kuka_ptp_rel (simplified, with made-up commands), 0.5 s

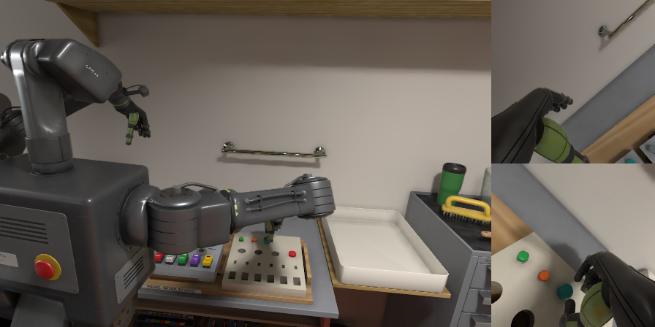R joints 86 50 -115 76 83 -26 17, 600 -316 65, 0 0 -100, 96 29 0, 18, tips 17 24 107, 17 70 108, 7 44 74, -10 40 66, -21 39 60. L joints 103 36 -69 97 72 -98 55, 529 148 427, 0 0 -100, -100 0 0, 96, tips 15 12 123, 21 -106 124, 4 -106 125, -13 -107 122, -28 -104 102. Torso joints 461. Base. Camera -393 -434 681, 93 20 -31, 22 -98 3

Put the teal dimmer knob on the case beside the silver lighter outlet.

R: PTP_REL {A1 0.00, A2 -0.21, A3 0.02, A4 0.08, A5 -0.48, A6 -0.08, A7 0.62}
R: GRIP(18.2)
